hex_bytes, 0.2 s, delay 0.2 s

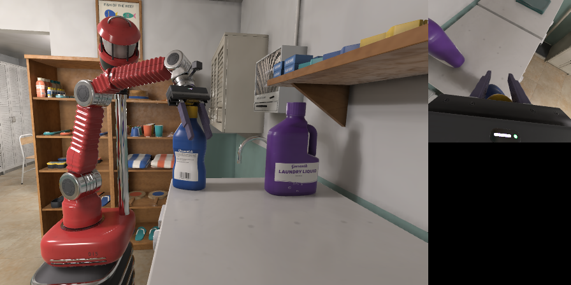R -40 76 686, 31 81 -50, -85 0 -52, 49. Camera 1360, 0 14 99, 100 -3 0

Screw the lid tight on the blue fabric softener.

80580B7FE7E07F482BB15
